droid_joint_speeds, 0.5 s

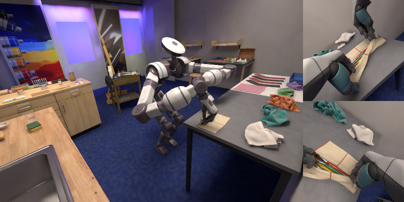R joints 87 52 -38 116 66 -100 39, 678 -254 856, -32 1 -95, 94 14 -32, 0, tips 18 57 150, 30 63 154, 4 65 155. L joints 122 27 -92 129 47 -92 94, 593 -79 821, 1 0 -100, -99 14 -1, 35, tips 21 -30 153, 30 -86 155, 6 -86 155. Torso joints 280. Base. Camera 1107 -1068 1407, -72 57 -41, 65 76 -8

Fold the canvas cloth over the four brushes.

[0.00, 0.00, 0.00, 0.00, 0.00, 0.00, 0.00, 1.00, 0.000, 0.000, 0.000, 0.000, 0.000, 0.000, 0.000, 0.000, 0.000, 0.00, 0.00, 0.00, 0.00, 0.00, 0.00, 0.00, 0.89, -0.001, -0.010, -0.001, 0.000, 0.015, 0.000, 0.000, 0.016, 0.001, 0.000, 0.000, 0.000, 0.000]
